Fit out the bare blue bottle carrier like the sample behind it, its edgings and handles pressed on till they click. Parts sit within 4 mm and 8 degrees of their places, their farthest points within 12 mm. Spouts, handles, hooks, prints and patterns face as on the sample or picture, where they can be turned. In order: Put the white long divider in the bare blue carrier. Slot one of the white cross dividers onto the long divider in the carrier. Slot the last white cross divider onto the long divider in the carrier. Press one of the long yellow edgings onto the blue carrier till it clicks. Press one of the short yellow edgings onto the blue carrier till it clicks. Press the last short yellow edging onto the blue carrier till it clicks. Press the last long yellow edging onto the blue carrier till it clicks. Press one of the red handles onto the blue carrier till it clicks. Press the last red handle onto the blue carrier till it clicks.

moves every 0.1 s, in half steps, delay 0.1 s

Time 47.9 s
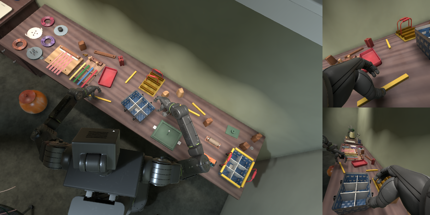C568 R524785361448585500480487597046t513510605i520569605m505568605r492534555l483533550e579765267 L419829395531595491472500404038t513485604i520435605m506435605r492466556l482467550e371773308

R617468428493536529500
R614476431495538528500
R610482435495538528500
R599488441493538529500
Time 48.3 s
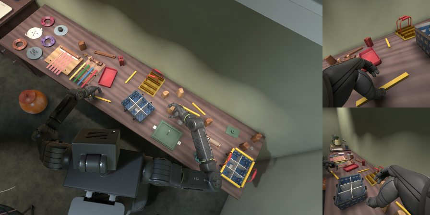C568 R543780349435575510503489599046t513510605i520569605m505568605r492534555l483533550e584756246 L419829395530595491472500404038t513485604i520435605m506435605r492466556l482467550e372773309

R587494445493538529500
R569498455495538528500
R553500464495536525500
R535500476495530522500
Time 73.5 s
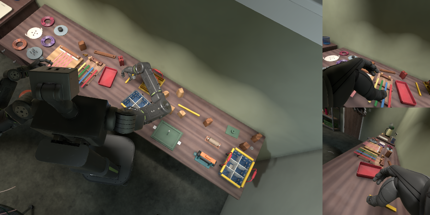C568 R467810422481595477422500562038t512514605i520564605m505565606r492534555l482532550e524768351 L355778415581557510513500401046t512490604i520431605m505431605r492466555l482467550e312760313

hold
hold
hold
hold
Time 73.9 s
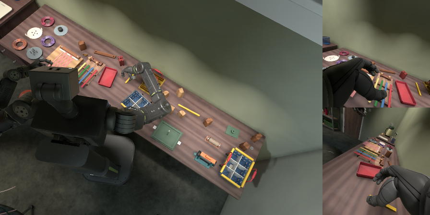C568 R468810421481595477422500562038t512514605i520564605m505565606r492534555l482532550e525768351 L355778415581557511513500401046t512490604i520431605m505431605r492466555l482467550e312760313

R501500502
R504504520500498500500
R506512542500496500500
R508530563498494501500
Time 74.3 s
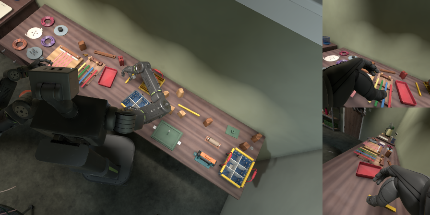C568 R468811424482595476421500561038t512514605i520564605m505565606r492534555l482532550e523768353 L355778415581557511513500401046t512490604i520431605m505431605r492466555l482467550e312760313

R509548573498494501500
R507566565500494500500
R506576547
R503572526502496499500
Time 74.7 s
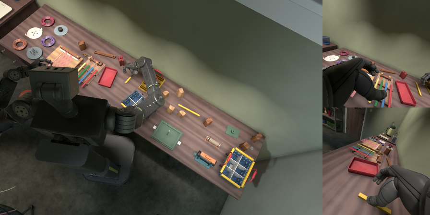C568 R469821436481595475419500559038t512514605i520564605m505565606r492534555l482532550e512768364 L355778415581558511513500401046t512490604i520431605m505431605r492466555l482467550e312760313

R503560510
R501538502
R502518499
hold
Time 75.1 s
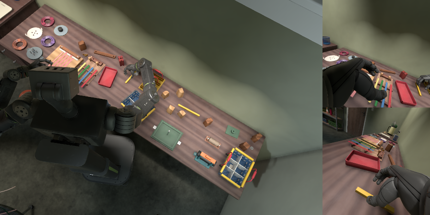C568 R469829437482595475418500558038t512514605i520564605m505565606r492534555l482532550e507768366 L355778415581557511513500401046t512490604i520431605m505431605r492466555l482467550e313760313

hold
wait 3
R500496497
hold
hold
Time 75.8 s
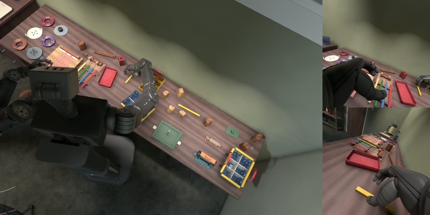C568 R469829437482595475418500558038t512514605i520564605m505565606r492534555l482532550e507768366 L355778415581557511513500401046t512490604i520431605m505431605r492466555l482467550e313760313

R503498497
hold
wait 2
R502526499t500505500i500496500m500494500
R503550497498500501500
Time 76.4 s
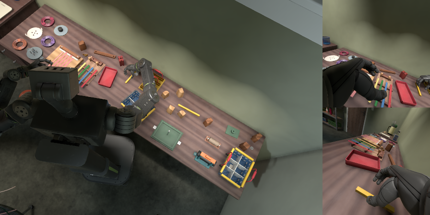C568 R470829437482595475418500558038t512514605i520564605m505565606r492534555l482532550e507768366 L355778415581557511513500401046t512490604i520431605m505431605r492466555l482467550e313760313

R502562496t500505500i500495500m500494500
R502554499t500505500i500496500m500494500
R502534499t500504500i500496500m500494500
Rt500504500i500496500m500494500
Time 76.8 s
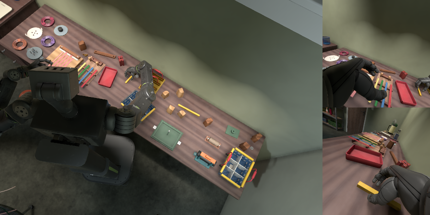C568 R470839437481595474418500558025t513520605i520559605m505557606r492534555l482532550e499768370 L355778415581557511513500401046t512490604i520431605m505431605r492466555l482467550e312760313

Rt500505500i500496501m500494500
R502500496t500505500i500496501m500494500
Rt500505500i500495500m500494500
Rt500505500i500493500m500494500
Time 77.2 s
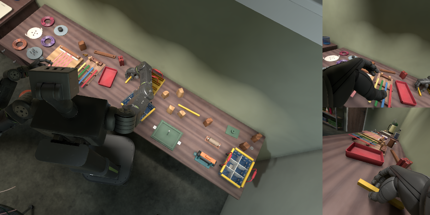C568 R470840437482595474418500558014t513525605i520554606m505550606r492534555l482532550e499768370 L355778415581557511513500401046t512490604i520431605m505431605r492466555l482467550e313760313

Rt500505500i500493500m500494500
Rt500500499i500493499m500499499
Rt500500499i499493499
Rt500509498i499497499m500496498l500500499
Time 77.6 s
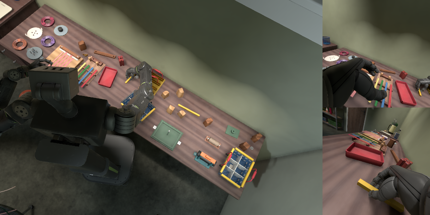C568 R470840437482595474418500558009t513525605i521547606m505547606r492534555l482532550e499768370 L355778415581557511513500401046t512490604i520431605m505431605r492466555l482467550e312760313

Rt501515497i499497499m500494498r500500498l501500498
Rt501518495i499496498m499492497
Ri499494498r500500497l501500498
Rt501515495i498494497l501500498
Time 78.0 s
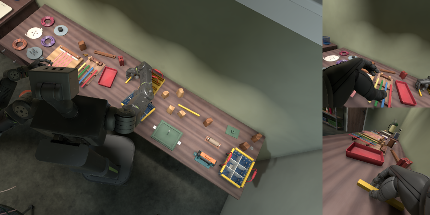C568 R470840437482595474418500558007t513527605i521547606m505547606r492534554l482532549e499768370 L355778415581557511513500401046t512490604i520431605m505431605r492466555l482467550e312760313

R502486499r500500498
R502460496500502500500r500500498l500500498
R503430487t501512496i499494498r500500498l500500498
R501406470500504500500t501510497i499495499m500493497r500500498
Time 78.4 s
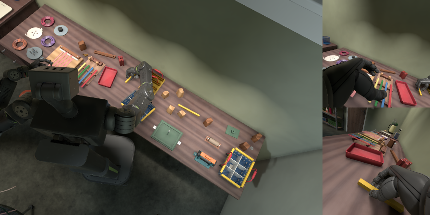C568 R470836437482595474419500558007t513528605i520548605m505547606r492534551l483533546e504769367 L355778415581557510513500401046t512490604i520431605m505431605r492466555l482467550e313760313

R501400448500506500500t501512496i499494498r500500498l500501498e594506435
R500404425500508500500t501514496m500492497r500500498
R497418403498508501500t501515495i499493497m500492496r500501498
R497432388i499494498l500501499
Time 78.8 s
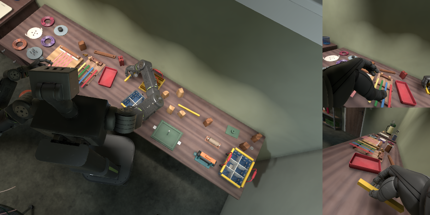C568 R470821429482595476421501561007t513527605i520547606m505546606r492534549l482533544e520770355 L355778415581557511513500401046t512490604i520431605m505431605r492466555l482467550e313760313

R497448378498506501500
R499462373498506501500r500501499l500501499
R499478373498508501500
R498490379497508503500
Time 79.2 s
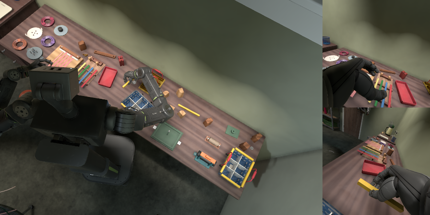C568 R469812409481595477423501564007t513527605i520547606m505546606r492535548l482535543e532768338 L355778415581557511513500401046t512490604i520431605m505431605r492466555l482467550e312760313

R498502395497508503500
R498512416497506503500m499491496r499501499
R499514443498506501500
hold
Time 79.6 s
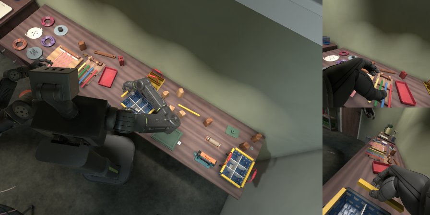C568 R469813392479595477426501568007t513527605i520547606m505546606r492536547l482535543e538766326 L355778415581557511513500401046t512490604i520431605m505431605r492466555l482467550e312760313

R501504489t500510497i499496498m500493496
hold
R500500497
Rt500511497
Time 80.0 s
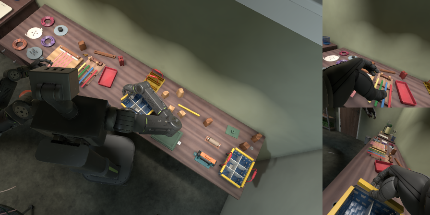C568 R469814390479595477427501569007t513527605i520547605m505546606r491536547l482535543e538766325 L355778415581557511513500401046t512490604i520431605m505431605r492466555l482467550e312760313

R500500497500498500500
R500510497504494499500
R499522498509488498500
R499530498509490498500
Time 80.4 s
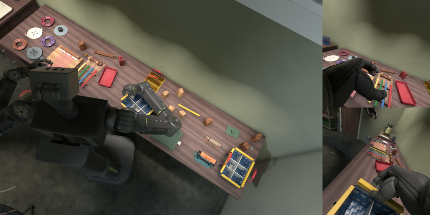C568 R469815390480595478425500567007t513527605i520547605m505546606r491536547l482535543e538766325 L355778415581557511513500401046t512490604i520431605m505431605r492466555l482467550e312760313

R499534498
R500532497503498500500
R500530497
R500520497
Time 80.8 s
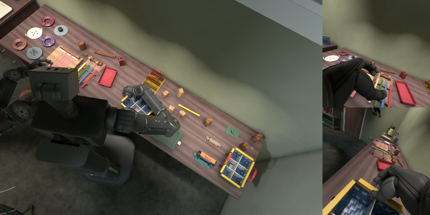C568 R468821390481596479424499564007t513527605i520547605m505546605r491536547l482535543e536768325 L355778415581557511513500401046t512490604i520431605m505431605r492466555l482467550e312760313

Rt500512497i500497500
Rm499493497
Rt500514496i499496499
Rt500515495i499495498m499492496
hold
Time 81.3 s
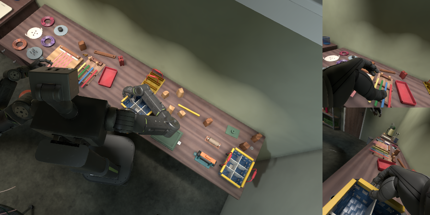C568 R468821390481596480424498564007t513527605i520547606m505546605r491536547l482535543e536768325 L355778415581557511513500401046t512490604i520431605m505431605r492466555l482467550e312760313

R502510496t501523491i498491497m499488494r500500501
R503516495503502500500t503533483i497486494m499483490
R503522495504504499500t504536481i496484493m500482489
R505526496504504499500r500500499
R503528495i496483491m500483490
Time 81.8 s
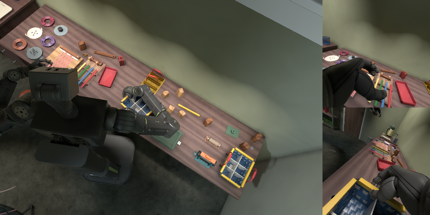C568 R468822390481596482424497565005t513529604i520547606m505546605r491536548l482535543e536768324 L355778414581557511513500401046t512490604i520431605m505431605r492466555l482467550e312760313

Ri497482491
R505520493
R506508495
R506504495
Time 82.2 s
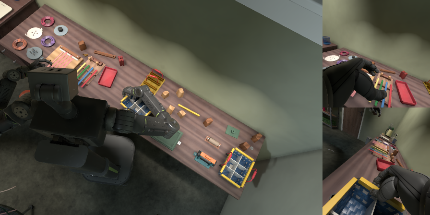C568 R468822390480597483425496566005t513530604i518548605m504547605r491536547l482535543e536768324 L355778414581557511513500401046t512490604i520431605m505431605r492466555l482467550e312760313

hold
hold
hold
hold
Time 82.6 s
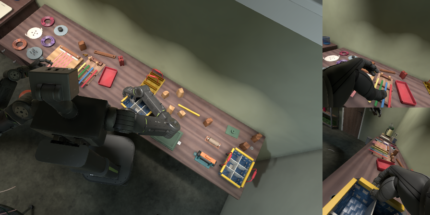C568 R468821390481597483425497566005t513530604i518548605m504547605r491536547l482535543e537768323 L355778415581557511513500401046t512490604i520431605m505431605r492466555l482467550e312760313

R503504497500500500500t503526488i499486494m500486493 L519498505501502510500t500497500i500503500m500502500
R503502497t501509497i500495498m500495498 L544498513500506518500t500496500i500502500
R502502499t500499500i500501500m501500500 L580500524498508525500t501484498i500507500m500507499r500500498l500500499
R502500499t500499500i499501500m501501500 L606502534498508525500t500498500i500503500m500503500r500500501l500500501
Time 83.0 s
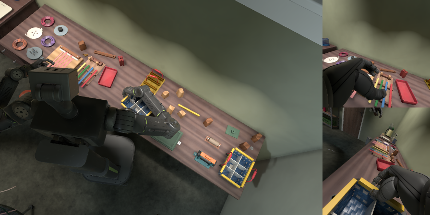C568 R468821390480597483424496565007t513528604i519549606m504548606r491536547l482535543e537768323 L361778416577564508510501401039t513485604i520434605m505434605r492466555l482467550e310757318

Rt500499500i499502500m501502500 L626506538499506524500t501489498i500507499m500506499r500500499l500500499e493502607
R502492499t500499500i499502500m500502500 L631508539499506521500t500506501i500499500m500499501r500500501l500500501e521536613
R503470503500502503500t500495500i499506500m500507500r500499501l500500501 L633510540501504520500
R506444513497506505500t500489500i500510500m500512500r500498503l501498502 L633512540501504517500
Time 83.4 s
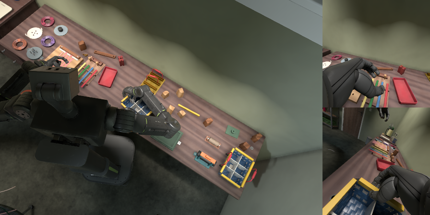C568 R469820390480596483425496566013t513525604i518551606m504551605r491535547l482535543e537767323 L382781423568573505506501400034t513483604i520437605m505436605r492466555l482467550e311760336

R517420536492516515500t500485500i501515500m501516500r500499505l500499504 L635516541501504517500
R527406558487524522500t500487500i502514500m501514500l500499503 L637520539500504516500
R543402573485530528500t500492500r500500502 L637524539500504516500
R557404580483532530500t500497500r500500502l500500501 L637526539500504516500
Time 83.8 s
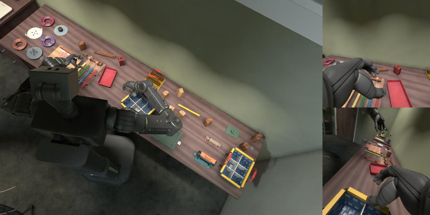C568 R472806398468593480433494574044t513511605i519567606m505567606r491534552l482533547e540764327 L404784430560580503504501400038t513486605i520435605m505435605r492466555l482467550e328774353

R569412580482532531500l501500501 L634532539501506517500
R581418578483532530500r500500502 L633538538501506517500
R590426573483532530500r500500502l501500501 L629546536500506516500
R600434567483532530500l500500501 L622550534500504516500
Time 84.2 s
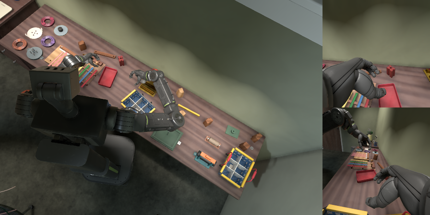C568 R485791412449583478450492586046t513510605i520569606m505569606r491534554l482533548e541760331 L426791437552585502501501400038t513486605i520435605m505435605r492466555l482467550e349780366

R610442560483532527500l500500501 L607550528499504514500
R617450553483532527500r500500501l500500501 L587546524500504513500
R624458537483532527500l500500501 L556530514
R628466519483532527500
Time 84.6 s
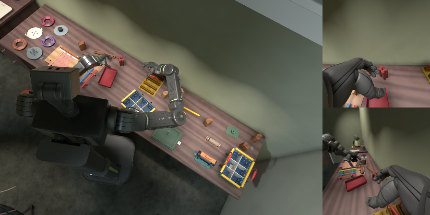C568 R504782422432571482468494595046t513510605i520569606m505569606r492534555l482533549e542757334 L442799442546589500499501400038t513486605i520435605m505435605r492466555l482467550e364781372

R615478482485530526500l500500501
R596486449487526522500 L497500497
R559494430490520516500 L497500497
R528496430493512511500e525472430
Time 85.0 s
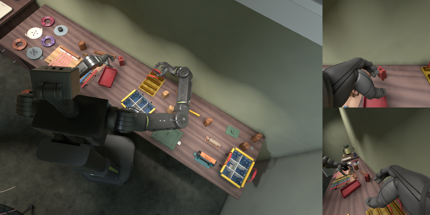C568 R521778417420559488484498599046t513510605i520569606m505569606r492534555l482533550e546754326 L443800442546589500498501400038t513486605i520435605m505435605r492466555l482467550e365781372

R504498452
hold
hold
hold
